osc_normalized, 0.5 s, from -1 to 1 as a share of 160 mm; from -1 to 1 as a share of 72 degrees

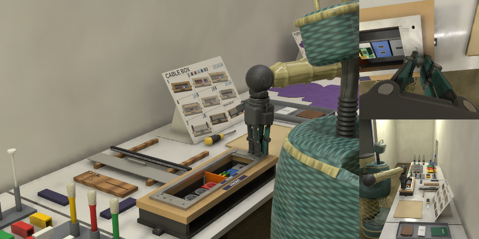R 488 -171 98, -1 0 -100, -12 -99 1, 17. Base. Camera -621 964 698, 77 -57 -30, -60 -80 -2

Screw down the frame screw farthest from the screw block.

[-0.022, 0.053, -0.013, 0.007, 0.006, 0.726, 0.99, 0.000, 0.000, 0.000]
